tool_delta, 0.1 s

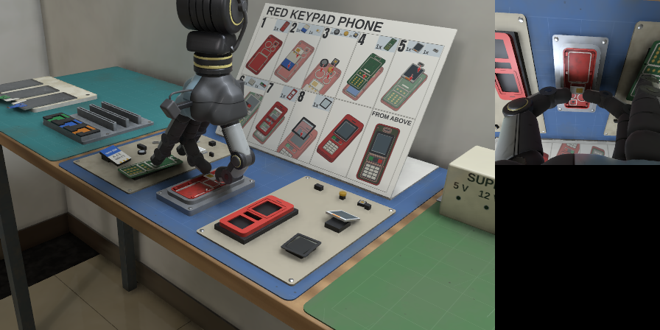R -48 370 776, 0 100 0, -73 0 68, 18, tips 0 -22 158, 30 114 166, 0 19 160, -30 115 165. Camera 398, 1 41 91, 100 -3 0

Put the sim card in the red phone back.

R499500501500500500498t500501500i500505495m500499500r500505495
